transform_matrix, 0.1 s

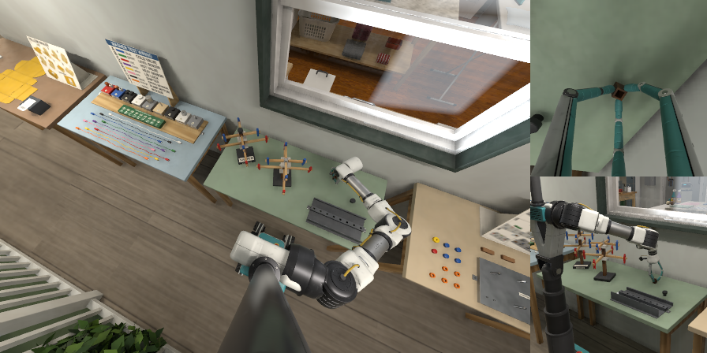R 662 -253 26, 17 1 -99, 98 4 17, 23, tips 0 -15 200, 17 9 200, -17 10 200. Base. Camera 38 14 1180, 35 15 -92, 39 -92 -1
matrix: -0.040 0.984 0.171 0.662 0.999 0.039 0.007 -0.253 0.000 0.171 -0.985 0.026; gripper: 0.023; thumb: 0.000 -0.015 0.200; index: 0.017 0.009 0.200; middle: -0.017 0.010 0.200
base: 0.000 0.000 0.000

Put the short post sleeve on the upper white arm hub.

matrix: -0.040 0.984 0.171 0.662 0.999 0.039 0.007 -0.253 0.000 0.171 -0.985 0.025; gripper: 0.015; thumb: 0.000 -0.011 0.198; index: 0.011 0.006 0.198; middle: -0.011 0.006 0.198
